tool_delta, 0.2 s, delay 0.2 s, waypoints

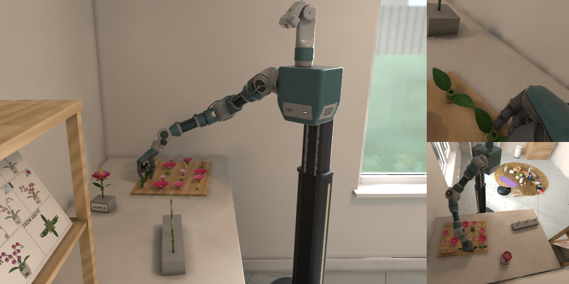R -328 689 1761, 6 98 -20, -97 0 -26, 14, tips 15 26 125, 15 67 125, 6 43 74, -10 40 66, -21 39 60. Base. Camera 727, 0 28 96, 100 0 0

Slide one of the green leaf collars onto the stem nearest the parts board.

R500500501499500500493t500506499i500496500m500500500r500501500l499500499 B500500500
